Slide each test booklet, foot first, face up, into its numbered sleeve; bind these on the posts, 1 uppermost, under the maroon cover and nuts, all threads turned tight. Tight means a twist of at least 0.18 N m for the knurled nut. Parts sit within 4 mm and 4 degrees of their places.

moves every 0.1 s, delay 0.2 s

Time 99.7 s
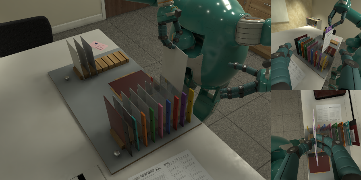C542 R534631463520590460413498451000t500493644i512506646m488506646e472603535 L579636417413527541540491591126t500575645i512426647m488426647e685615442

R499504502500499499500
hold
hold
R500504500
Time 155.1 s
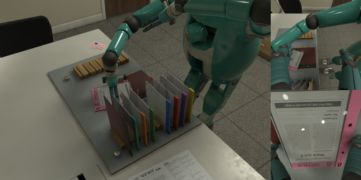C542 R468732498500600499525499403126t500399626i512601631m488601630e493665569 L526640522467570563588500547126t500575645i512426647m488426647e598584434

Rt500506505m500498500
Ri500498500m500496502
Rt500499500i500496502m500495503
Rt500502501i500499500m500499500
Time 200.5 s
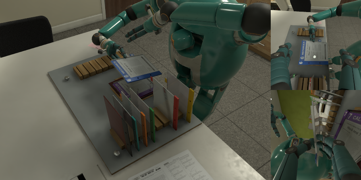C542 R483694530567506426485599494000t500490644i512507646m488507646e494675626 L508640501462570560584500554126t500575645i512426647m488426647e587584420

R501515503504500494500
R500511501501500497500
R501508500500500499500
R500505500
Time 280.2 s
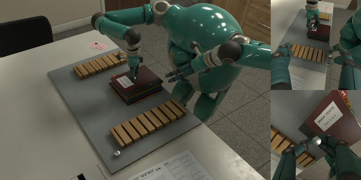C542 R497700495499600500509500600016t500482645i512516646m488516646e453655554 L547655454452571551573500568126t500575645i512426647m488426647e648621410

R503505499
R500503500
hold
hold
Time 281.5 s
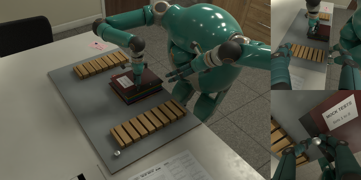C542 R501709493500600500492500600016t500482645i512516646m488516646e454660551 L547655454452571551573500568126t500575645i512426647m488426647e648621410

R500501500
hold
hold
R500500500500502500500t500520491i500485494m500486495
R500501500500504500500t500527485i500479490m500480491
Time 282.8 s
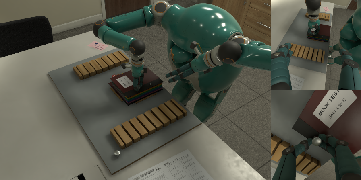C542 R501712493500600500534500594015t500483644i512515646m488515646e454664551 L547655454452571552573500568126t500575645i512426647m488426647e648621410

R501502500500544500500
R501502500500543500500
R501501500500543500500
R501501500500544500500
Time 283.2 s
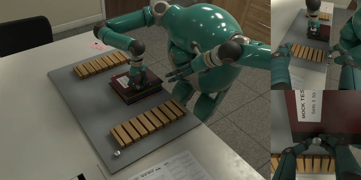C542 R500713493500600500584500554015t500483644i512515646m488515646e455666551 L547655454452571552573500568126t500575645i512426647m488426647e648621410

R501501499500544500500
R501501499500544500500
R501501499500544500500
R501501498500544500500
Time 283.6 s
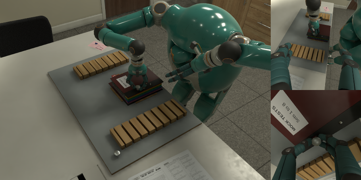C542 R500713494500600500600500491014t500483644i512515646m488515646e455668552 L547655454452571551573500568126t500575645i512426647m488426647e648621410

R501501498500543500500
R500501498500543500500
R500501498500544500500
R499501498500544500500
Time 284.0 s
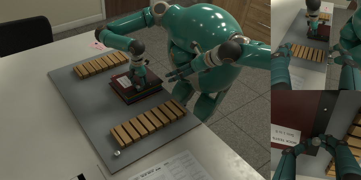C542 R501713494500600500573500431015t500483644i512515646m488515646e456671552 L547655454452571551573500568126t500575645i512426647m488426647e648621410

R499501498501544501500
R499501498501544501500
R499501499500544500500
R499501499500544500500
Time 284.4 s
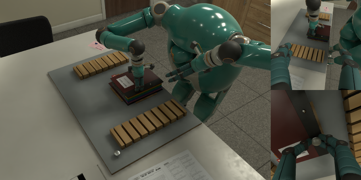C542 R501713494500600500515500401015t500483644i512515646m488515646e457673551 L547655454452571551573500568126t500575645i512426647m488426647e648621410

R499501499500544500500
R499502500500544501500
R499501500501544501500
R499501500501544500500
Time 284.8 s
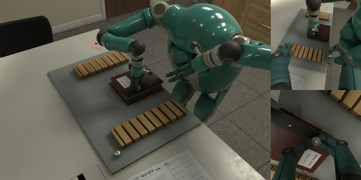C542 R501713494500600500450500413015t500483644i512514646m488515646e458677551 L547655454452571551573500568126t500575645i512426647m488426647e648621410

R499502500500544500500
R500501500500544500500
R500501500501544500500
R500502499501542499500
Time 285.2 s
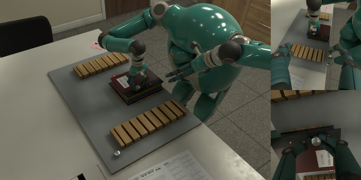C542 R501713494499600500407499463014t500483644i512515646m488515646e459680551 L547655454452571551573500568126t500575645i512426647m488426647e648621410

R500501500500527499500
R500501500500510500500
hold
hold
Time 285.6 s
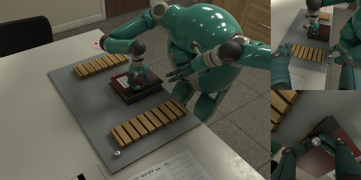C542 R501713494500600500402500518015t500483644i512515646m488515646e461683550 L547655454452571551573500568126t500575645i512426647m488426647e648621410

R500499500e498496501
R500498500e496492501
R500498500e497493501
hold
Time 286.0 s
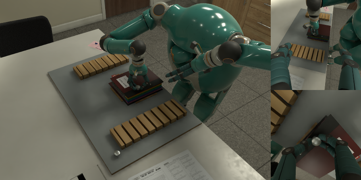C542 R501713494499600500402499520015t500483644i512515646m488515646e461683550 L547655454452571551573500568126t500575645i512426647m488426647e648621410

hold
hold
R500500500
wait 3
Rt500517493i500487495m500487495
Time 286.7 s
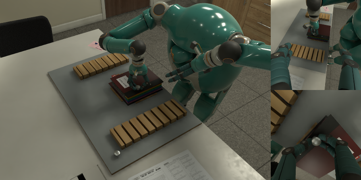C542 R501713494499600500402499520015t500483644i512515646m488515646e460681550 L547655454452571551573500568126t500575645i512426647m488426647e648621410

R500499500t500503499i500498499m500498499e497495501
Rt500499500i500501500m500501500e496492501
R499499500t500498500i500502500m500502500
Rt500497500i500503500m500503500
Rt500496500i500506500m500505500
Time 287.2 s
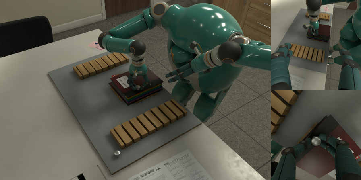C542 R501713494499600500402499520019t500480645i512516646m488517646e459679550 L547655454452571552573500568126t500575645i512426647m488426647e648621410

Rt500495500i500506500m500506500
Rt500497500m500504500
Rt500499500
hold
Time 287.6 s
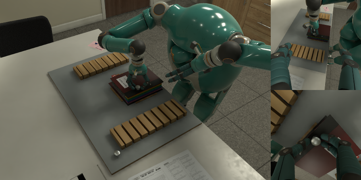C542 R501713494500600500402500520029t500475645i512522646m488522646e459679551 L547655454452571552573500568126t500575645i512426647m488426647e648621410

R501500500
Re498496500
R501500500500491500500t500501500i500499500e494483501
R501500500500470500500t500504499i500496499m500497499e487462502
R500500501500453500500t500501500i500499500m500499500e486455502
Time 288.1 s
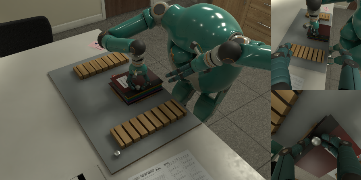C542 R501713494500600500402500518031t500475645i512523646m488523646e459678550 L547655454452571552573500568126t500575645i512426647m488426647e648621410

R499500501500447499500t500505499i500496499m500496499
R499499500500446499500t500499501i500501501m500501501
R500500500500446500500e498492501
R500500501500445500500
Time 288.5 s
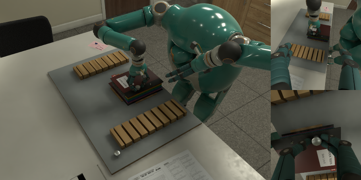C542 R501713494500600500413500451025t500479645i512520646m488521646e455664551 L547655454452571552573500568126t500575645i512426647m488426647e648622410

R500500501500445499500t500499500i500501500
R499500500500445499500
R499500500499446500500
R500500500499446500500
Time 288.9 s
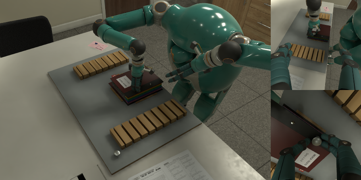C542 R501713494500600501478501402028t500477646i512522647m488522647e454661551 L547655454452571551573500568126t500575645i512426647m488426647e648621410

R500500500500445500500
R499500500500445500500
R499500499500445499500
R500500499500445499500
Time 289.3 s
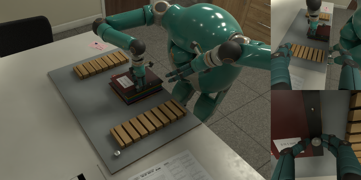C542 R501713494500600500557500418028t500476645i512522647m488522647e454660551 L547655454452571552573500568126t500575645i512426647m488426647e648621410

R500500499499446500500e499493499
R500500500499446500500
R500500500500445500500
R500500500500445500500
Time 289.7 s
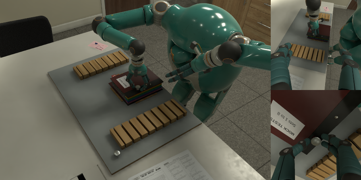C542 R501713494500600500599500487028t500476645i512522647m488522647e453658551 L547655454452571552573500568126t500575645i512426647m488426647e648621410

R500500500500445500500
R500500500500445499500t500505500i500495500m500495500
R501500499499446499500
R501500499499446500500t500505500i500495500m500495500e500495499
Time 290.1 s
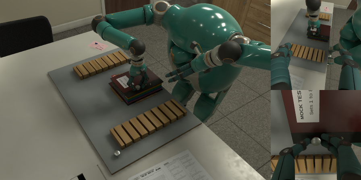C542 R501713494500600501576500565028t500477645i512522647m488522647e453656551 L547655454452571551573500568126t500575645i512426647m488426647e648621410

R500500500500445500500t500499500i500495500m500495500
R500500501500454500500t500504499i500497499m500497499
R500500501500475500500t500515494i500489496m500490496
R500500500t500526487i500483492m500483492
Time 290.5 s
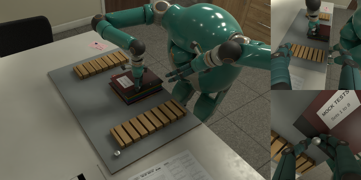C542 R501713493500600501505499600020t500479646i512517647m488516647e453655551 L547655454452571551573500568126t500575645i512426647m488426647e648621410

Rt500529485i500480491m500481491
Ri500480491 L500500500
R500499500500509500500t500528486i500479491m500481492
R500499500500530500500
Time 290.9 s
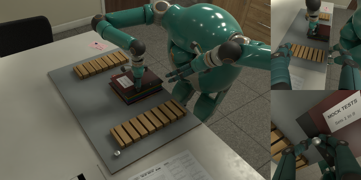C542 R501713493500600501492499600015t500482645i512515646m488514646e453655550 L547655453452571552573500568126t500575645i512426647m488426647e648621410

R500499501500547500500
R500499501500554500500
R501499501500555500500e500500501
R501499500500554500500
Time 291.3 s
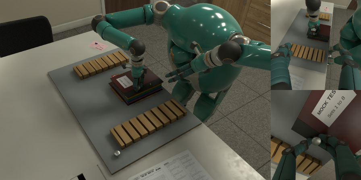C542 R501713493500600500541500591015t500483645i512515646m488514646e453656551 L547655453452571552573500568126t500575645i512426647m488426647e648621410

R501499500501554500500
R501499500501555500500
R501499500500555501500
R501499500500555501500
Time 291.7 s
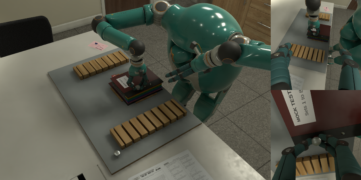C542 R500713493500600501595500531015t500483645i512515646m488514646e453657551 L547655454452571551573500568126t500575645i512426647m488426647e648621410

R501499500500555500500
R501499500500554500500
R502499499500554500500e500501499
R501499499500555500500
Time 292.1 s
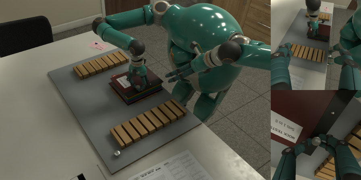C542 R500713493500600500587500450015t500483645i512515646m488514646e454659551 L547655454452571552573500568126t500575645i512426647m488426647e648621410

R501499499500555500500
R501499499501555500500
R501499499501555500500
R501499498500554500500
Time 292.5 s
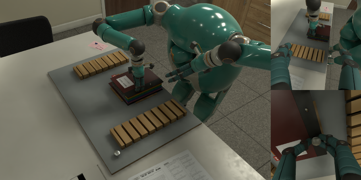C542 R501713494500600500522500402015t500482645i512515646m488514646e454660552 L547655454452571552573500568126t500575645i512426647m488426647e648621410

R501499498500554501500
R500499498500555501500
R500499498500555500500t500518492i500487495m500488495
R500499498500555500500t500503499i500498499m500498499e501502500
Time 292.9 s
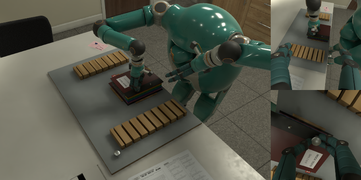C542 R501713494500600500443500418015t500482645i512515646m488514646e454663551 L547655454452571551573500568126t500575645i512426647m488426647e648621410

R500499499500555500500t500499500i500501500m500501500
R500499499500555500500t500498500i500502500m500502500
R500499499500537500500t500497500i500503500m500503500
R500500500500495500500i500503500m500502500
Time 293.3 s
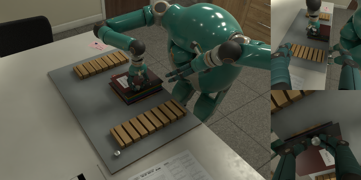C542 R501713494500600500401500488019t500480645i512517646m488516646e455664552 L547655454452571551573500568126t500575645i512426647m488426647e648621410

R500500500500460500500m500502500
R500500500500447500500i500503500m500502500
R500500500500445500500m500503500
R500500500500445500500i500502500
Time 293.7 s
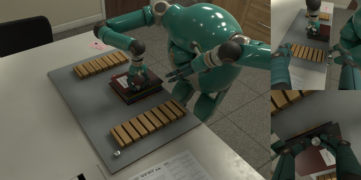C542 R501713493500600500405500469025t500477645i512519646m488519646e455665551 L547655454452571552573500568126t500575645i512426647m488426647e648621410

R500500500499446500500t500499500
R500500500499446499500i500501500m500501500e498492501
R500500501500445500500
R500500500500445500500
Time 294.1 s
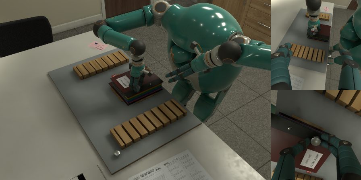C542 R501713493500600500458500409027t500477645i512522646m488522646e454663551 L547655454452571552573500568126t500575645i512426647m488426647e648621410

R500500500500445500500
R499500500500446500500
R499500500500446500500
R499500500500445499500
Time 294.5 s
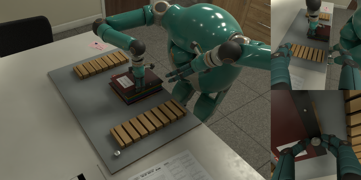C542 R501713493500600500539500408028t500477645i512522646m488522646e454660551 L547655454452571552573500568126t500575645i512426647m488426647e648621410

R500500500500445499500
R500500500499445500500e499493500
R500500500499445500500
R500500499500446500500
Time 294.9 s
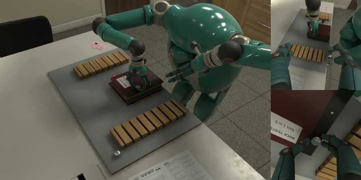C542 R501713493500600500594500467028t500476645i512522646m488522646e454659551 L547655454452571551573500568126t500575645i512426647m488426647e648621410

R500500499500446500500
R501500500500445499500
R501500500500445499500t500505500i500496500m500496500
R500500499499446500500
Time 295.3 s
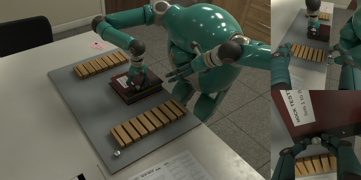C542 R501713493500600500588500548028t500476645i512522646m488522646e453657551 L547655453452571552573500568126t500575645i512426647m488426647e648621410

R500500499499445500500t500505500i500496500m500496500
R500500500500445500500t500505500i500496500m500496500e499493500
R500500501500454500500t500500499i500501500m500496500
R500500500500475500500t500503499i500498500m500499500
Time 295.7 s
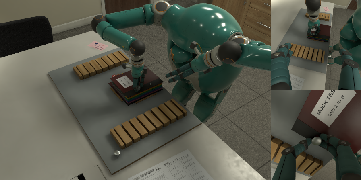C542 R501713493500600500524500597020t500481646i512519646m488518646e453656551 L547655454452571551573500568126t500575645i512426647m488426647e648621410

R500500500t500515494i500490496m500491496
Rt500522490i500484494m500486494
hold
R500499500500509500500t500524488i500482493m500483493
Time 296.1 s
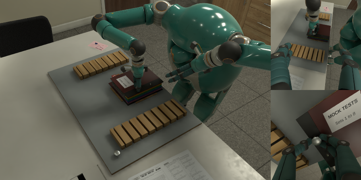C542 R501713493500600500492500600017t500483645i512517646m488516646e453654550 L547655453452571552573500568126t500575645i512426647m488426647e648621410

R499499500500530500500t500526487i500480492m500481492
R499499500500547500500t500522490i500484494m500484494
R499499500500554500500t500519492i500486495m500486495
R499499500500555500500
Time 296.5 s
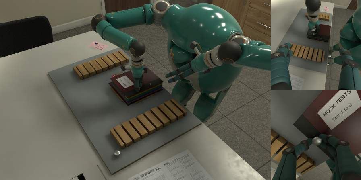C542 R501713493500600500522500598015t500484645i512517646m488516646e453655550 L547655453452571552573500568126t500575645i512426647m488426647e648621410

R499499500500554500500
R500499500501555500500
R500500500501555500500e500500500
R500500500500555501500
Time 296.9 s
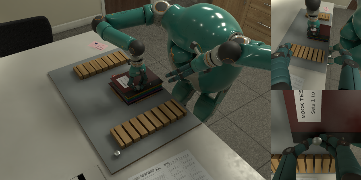C542 R500713493500600500587500550016t500484645i512517646m488516646e453657551 L547655454452571552573500568126t500575645i512426647m488426647e648621410

R500499500500555501500t500521489i500483493m500484493
R500499500500554500500t500524488i500481492m500481492
R500499500500554500500t500527486i500479491m500480491
R500499500500555500500
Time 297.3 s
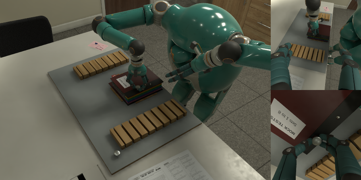C542 R500713493500600500595500469015t500484645i512517646m488516646e454657551 L547655454452571551573500568126t500575645i512426647m488426647e648621410

R500499499500555500500t500526486
R500499499501555500500
R500499499501555501500
R500499499500554501500
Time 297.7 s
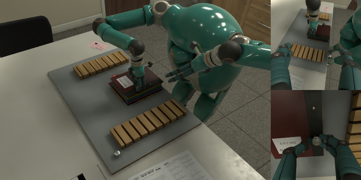C542 R500713494500600500541500409015t500484645i512517646m488516646e454660552 L547655454452571551573500568126t500575645i512426647m488426647e648621410

R500499499500555501500e500501500
R500499499500555500500
R499499499500555500500
R499499499500555501500t500517492i500487495m500488495
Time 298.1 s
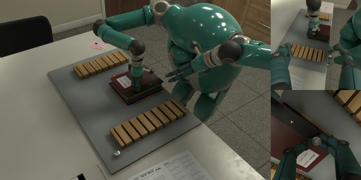C542 R501713494500600500461500408015t500484645i512517646m488516646e454662552 L547655454452571551573500568126t500575645i512426647m488426647e648621410

R499499499501555501500t500503499i500498499m500498499
R499499499501555500500t500499500i500501500m500501500
R499499499500555500500t500498500i500503500m500503500
R500500499500537501500t500498499i500504500m500504500
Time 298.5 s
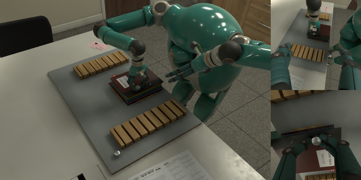C542 R501713494500600500405500467017t500482645i512517646m488516646e455664552 L547655453452571552573500568126t500575645i512426647m488426647e648621410

R500500500500495500500t500498499i500504500
R499500500500460500500i500502500e498492501
R499500500500447500500
R500500501500445500500
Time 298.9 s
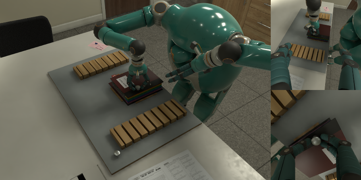C542 R501713494500600500401500490025t500479645i512521646m488520646e455666551 L547655453452571552573500568126t500575645i512426647m488426647e648621410

R500500500500445499500
R500501500500445499500t500499500
R499501500499446500500i500501500m500501500
R499500500499446500500t500499501m500502501
